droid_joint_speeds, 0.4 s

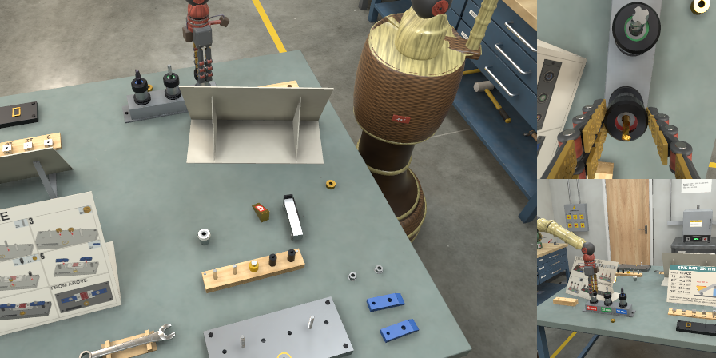R joints 64 41 18 58 0 62 -13, 367 -678 130, 0 -2 -100, -78 -63 1, 48. Torso joints 261. Base. Camera 1595 -202 1146, -63 -12 -76, -23 97 4

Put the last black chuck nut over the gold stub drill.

[0.00, 0.00, 0.00, 0.00, 0.00, 0.00, 2.08, 0.72, 0.000, 0.000, 0.000, 0.000]
